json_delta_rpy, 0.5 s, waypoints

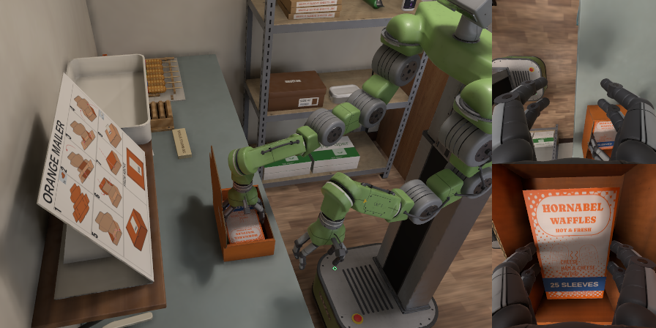R 621 -8 828, 0 0 -100, 100 -2 0, 108, tips 19 -63 147, 18 61 147, -18 61 147, -18 -63 147. L 472 261 931, 10 0 -100, 100 0 10, 81, tips 18 48 147, 18 -49 146, -18 -49 146, -18 49 147. Base. Camera 848 908 1889, -19 -73 -66, -97 22 3

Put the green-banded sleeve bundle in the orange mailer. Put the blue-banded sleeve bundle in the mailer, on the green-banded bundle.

{"right": {"position": {"x": 0.7, "y": -0.4, "z": -14.1}, "rotation": {"roll": 0.1, "pitch": -0.3, "yaw": 0.0}, "grip": 0.91, "thumb": {"thumb_x": 0.0, "thumb_y": -3.7, "thumb_z": -0.1}, "index": {"index_x": 0.0, "index_y": 3.8, "index_z": -0.2}, "middle": {"middle_x": 0.0, "middle_y": 3.9, "middle_z": -0.2}, "ring": {"ring_x": 0.0, "ring_y": -3.8, "ring_z": -0.2}}, "left": {"position": {"x": -0.6, "y": -0.7, "z": 0.5}, "rotation": {"roll": 0.1, "pitch": 0.0, "yaw": 0.2}, "thumb": {"thumb_x": 0.0, "thumb_y": -0.2, "thumb_z": 0.0}, "index": {"index_x": 0.0, "index_y": 0.4, "index_z": 0.0}, "middle": {"middle_x": 0.0, "middle_y": 0.2, "middle_z": 0.0}, "ring": {"ring_x": 0.0, "ring_y": -0.4, "ring_z": 0.0}}, "base": {"forward": -0.1, "left": -0.1, "turn_left": 0.0}}
